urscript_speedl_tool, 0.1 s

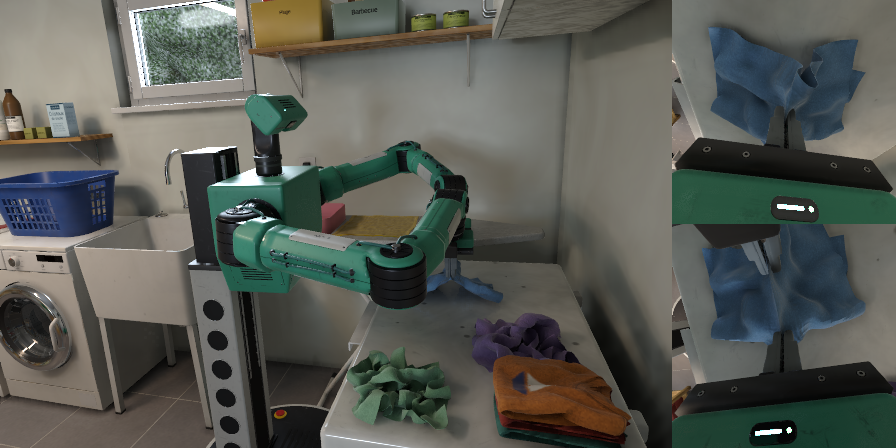R 276 461 1144, 7 96 27, 97 -1 -24, 2. L 298 463 1236, -6 97 -24, 97 0 -23, 2. Base. Camera 551, -2 26 97, 100 6 0

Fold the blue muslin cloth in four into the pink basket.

speedl(in_tool([0.030, 0.002, -0.108, 0.00, 0.00, 0.00]), a=5) # right
rq_move(251) # right
speedl(in_tool([-0.024, 0.001, -0.101, 0.00, 0.00, 0.00]), a=5) # left
rq_move(253) # left
set_base([0.000, 0.000, 0.00])
